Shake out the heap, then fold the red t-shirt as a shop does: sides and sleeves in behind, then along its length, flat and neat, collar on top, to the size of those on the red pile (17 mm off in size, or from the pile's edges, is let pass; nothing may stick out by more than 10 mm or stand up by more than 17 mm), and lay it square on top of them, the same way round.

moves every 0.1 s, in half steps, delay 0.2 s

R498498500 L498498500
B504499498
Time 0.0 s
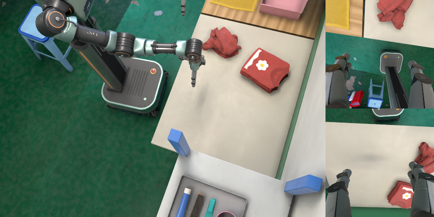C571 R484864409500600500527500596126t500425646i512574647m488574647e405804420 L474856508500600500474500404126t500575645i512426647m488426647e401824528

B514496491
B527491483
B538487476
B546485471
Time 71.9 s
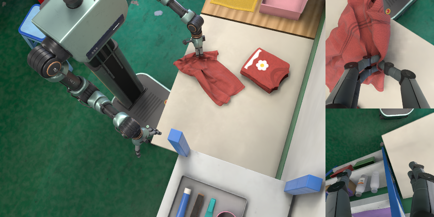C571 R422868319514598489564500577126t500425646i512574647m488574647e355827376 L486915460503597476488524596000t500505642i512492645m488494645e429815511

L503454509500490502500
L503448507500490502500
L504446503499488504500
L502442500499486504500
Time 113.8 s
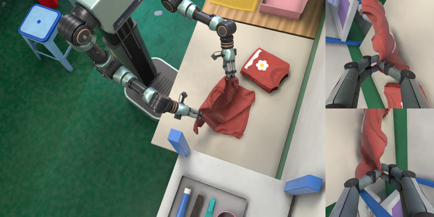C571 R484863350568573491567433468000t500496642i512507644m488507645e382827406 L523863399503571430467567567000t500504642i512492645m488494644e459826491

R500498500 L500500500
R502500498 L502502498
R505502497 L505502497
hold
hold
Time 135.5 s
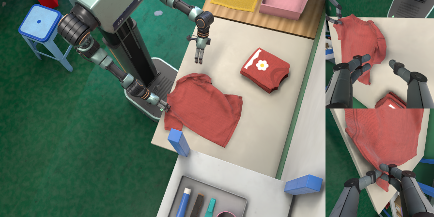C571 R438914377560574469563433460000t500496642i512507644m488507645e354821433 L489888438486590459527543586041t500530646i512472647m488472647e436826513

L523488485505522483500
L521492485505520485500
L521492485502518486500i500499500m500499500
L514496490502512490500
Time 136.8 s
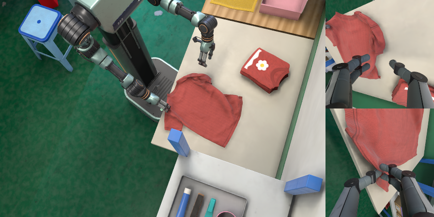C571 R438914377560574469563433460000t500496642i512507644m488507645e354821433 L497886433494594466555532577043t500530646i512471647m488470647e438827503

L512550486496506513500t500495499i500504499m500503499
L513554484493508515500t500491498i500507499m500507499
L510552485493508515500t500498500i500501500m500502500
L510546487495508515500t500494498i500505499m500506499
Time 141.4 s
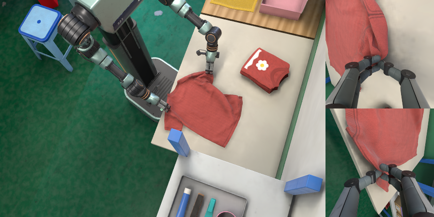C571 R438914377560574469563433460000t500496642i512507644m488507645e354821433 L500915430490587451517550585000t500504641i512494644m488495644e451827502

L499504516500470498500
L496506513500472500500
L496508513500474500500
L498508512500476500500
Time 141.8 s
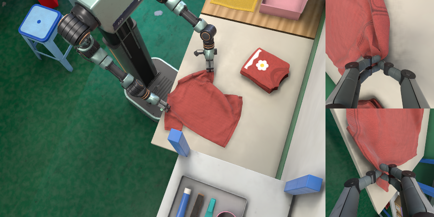C571 R438914377560574469563433460000t500496642i512507644m488507645e354821433 L500916433501587450497550587000t500504641i512494644m488495644e446827506

L499508508500482500500
L499504504500490498500
hold
hold
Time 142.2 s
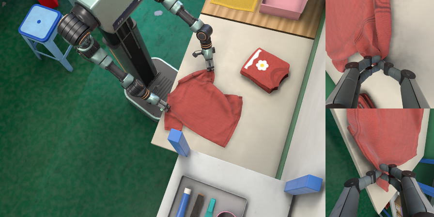C571 R438914377560574469563433460000t500496642i512507644m488507645e354821433 L500917435509587451484550585000t500504641i512494644m488495644e442827507

Lm500513494
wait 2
Lt500484491
hold
L497500504500496500500
L496500510500494500500
L496500513500492500500
L497500516500492500500
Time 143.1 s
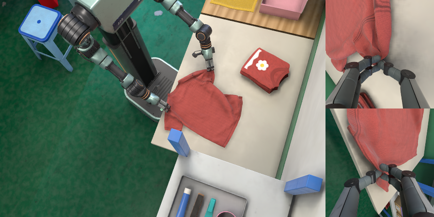C571 R438914377560574469563433460000t500496642i512507644m488507645e354821433 L500918436510587451483550585000t500504642i512494645m488495644e441827507

L498500514500494500500
L498500510500496500500t500485492
Lt500493497i500507497m500506497
Lt500506502i500496501m500495501
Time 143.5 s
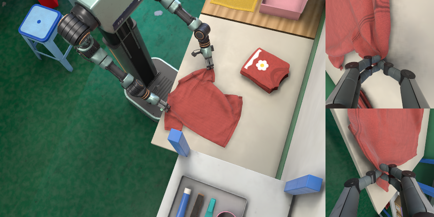C571 R438914377560574469563433460000t500496642i512507644m488507645e354821433 L500918439512587452478550584000t500504642i512494645m488495644e439827510

L500498502t500512504i500491502m500490503
L499496506t500515504i500489502m500488502
L497496508t500512502i500490501m500489501
L497496508m500494500
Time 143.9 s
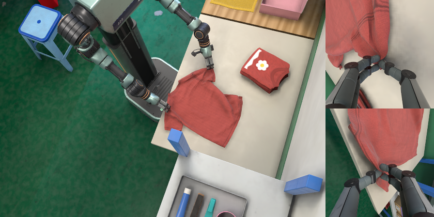C571 R438914377560574469563433460000t500496642i512507644m488507645e354821433 L500918439513587452477550584000t500508643i512491646m488491645e439826510

L497494508t500505500i500496500m500496500
L497496508
Lt500501500
hold
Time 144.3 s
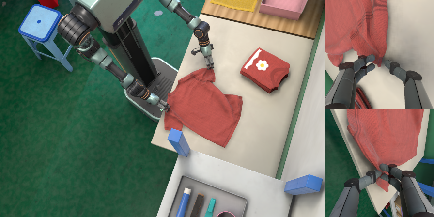C571 R438914377560574469563433460000t500496642i512507644m488507645e354821433 L499917441513587452477550584022t500520645i512481647m488481646e438826512

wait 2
L497496504t500501500i500499500m500499500
L497494508m500498500
L496492512i500499500
L495488515t500501500i500498500
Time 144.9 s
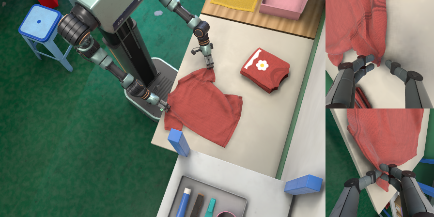C571 R438914377560574469563433460000t500496642i512507644m488507645e354821433 L499917441513587452477550584024t500521645i512480647m488480647e438826512

L495484515t500501500m500499500
L498480514t500501500m500499500
L501478506500506498500t500501500
L502474498501512496500t500501500i500499500m500499500
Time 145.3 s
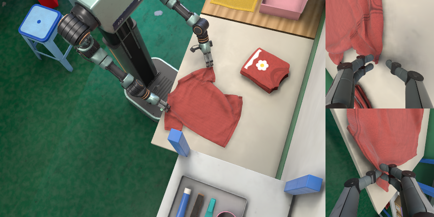C571 R438914377560574469563433460000t500496642i512507644m488507645e354821433 L498915444513587452477550584027t500522645i512478647m488478647e437825516

L510466487501520494500
L520460479503526494500t500501500m500499500
L529454468503530492500
L535452461503530492500t500501500i500499500m500499500
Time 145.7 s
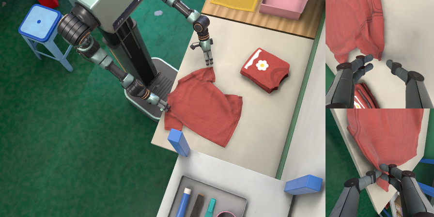C571 R438914377560574469563433460000t500496642i512507644m488507645e354821433 L499909444511587452486550586029t500524646i512477647m488477647e437825518

L537456457503530492500
L540462454503530492500t500501500
L538474454503530492500
L536484453503528492500
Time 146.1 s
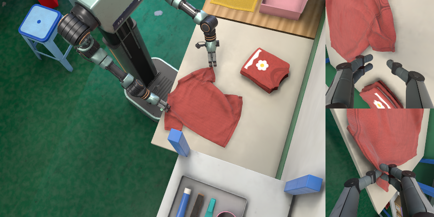C571 R438914377560574469563433460000t500496642i512507644m488507645e354821433 L506900436505588452508548588031t500524646i512477647m488477647e444827512

L536492455501526492500
L535496457501524492500
L535498457500524490500
L536500455500522490500
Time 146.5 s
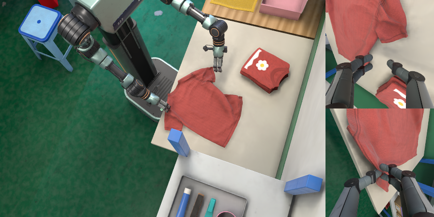C571 R438914377560574469563433460000t500496642i512507644m488507645e354821433 L514896426500588453529545585032t500525646i512476647m488476647e454827502

L538500454500522490500
L538500452500522490500
L533502457499520492500
L531502460499518492500
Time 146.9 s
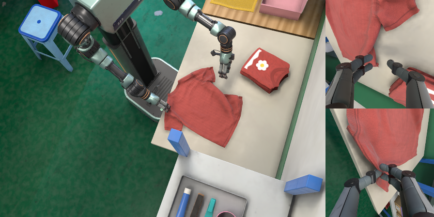C571 R438914377560574469563433460000t500496642i512507644m488507645e354821433 L522896416498588453546542578032t500525646i512476647m488476647e463826492

L521500473501512494500
L512500486501506496500
L505498495
hold
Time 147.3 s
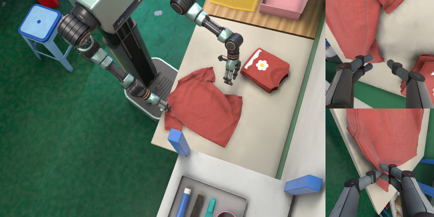C571 R438914377560574469563433460000t500496642i512507644m488507645e354821433 L529897407497588453558540571032t500525646i512476647m488476647e472822483

L498498500500500500500
hold
hold
hold
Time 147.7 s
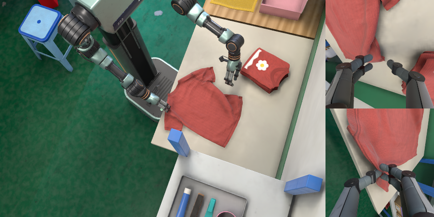C571 R438914377560574469563433460000t500496642i512507644m488507645e354821433 L530897407497589454559539571032t500525646i512476647m488476647e473821482

L500496502
Re497506504 Le500510502
Re493512507 L498496502e497520504
R498496502e490518511 Le495528505
Re490520513 Le495530505
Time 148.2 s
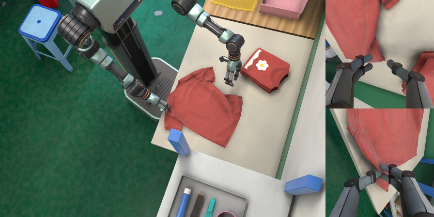C571 R438914377560574469563433460000t500496642i512507644m488507645e353822433 L530897407497588453559539571032t500525646i512476647m488476647e473822482

Re490524515 Le495534505
Re490528515 Le495538505
Re489530516 Le497542506
Re489532516 Le497544504
